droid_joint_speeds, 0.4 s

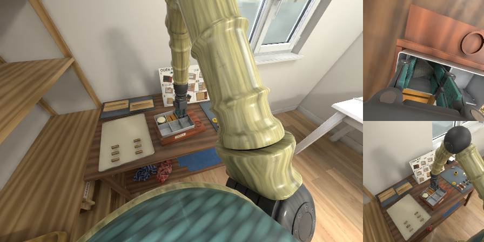R joints 139 3 -16 115 20 -26 66, 645 -377 68, 0 0 -100, -99 15 0, 45. Torso joints 582. Head -33 46. Camera 118 -44 652, 59 -38 -72, -54 -84 0

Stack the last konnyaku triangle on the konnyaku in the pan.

[0.13, -0.06, -0.04, 0.01, -0.01, -0.14, 0.02, 0.60, 0.000, 0.00, 0.00]
